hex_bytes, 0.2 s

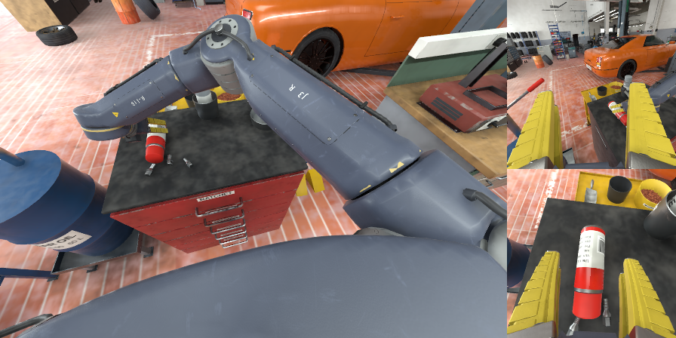R -399 443 481, -17 73 66, 97 0 25, 97. L -612 93 189, 13 7 99, 99 -3 -13, 110. Camera 538, 0 83 56, 100 0 0

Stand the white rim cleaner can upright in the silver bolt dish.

7908028EB8088478071FE800800800800800800002
